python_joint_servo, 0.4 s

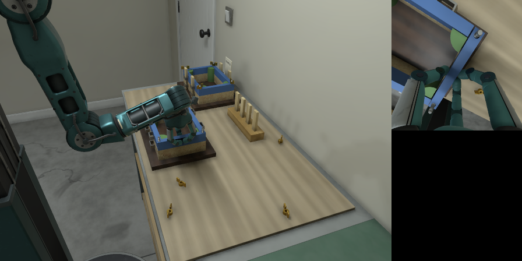R joints -1 1 106 47 -94 98, 416 106 105, 14 12 -98, 0 -99 -12, 15, tips 0 -26 154, 10 6 148, -9 5 148. Torso joints 837. Base. Camera 202 -697 709, 26 78 -56, 95 -32 -2
arm.servo_j([-0.023, 0.021, 1.844, 0.821, -1.647, 1.707])
arm.gripper.move(0.015)
arm.move_thumb(0.000, -0.026, 0.154)
arm.move_index(0.010, 0.006, 0.148)
arm.move_middle(-0.009, 0.005, 0.148)
torso.move(0.837)
base.move(0.000, 0.000, 0.000)

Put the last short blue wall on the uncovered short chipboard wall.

arm.servo_j([-0.023, 0.021, 1.845, 0.820, -1.648, 1.708])
arm.gripper.move(0.044)
arm.move_thumb(0.000, -0.030, 0.152)
arm.move_index(0.027, 0.015, 0.153)
arm.move_middle(-0.026, 0.015, 0.153)
